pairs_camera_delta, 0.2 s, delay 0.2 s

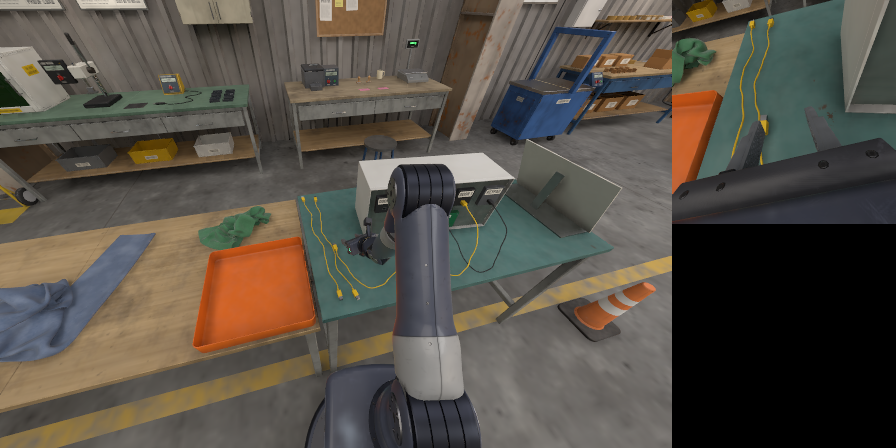R 59 61 906, -37 -10 92, 89 -32 32, 52. Base. Head 0 45. Camera 760, 0 -71 -70

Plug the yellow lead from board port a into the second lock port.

position x=-56 y=+21 z=+20 rotation rx=-0.1 ry=-2.9 rz=-3.0 | base forward=+0 left=+0 turn_left=+0.0 | head pan=+0.1 tilt=+0.0
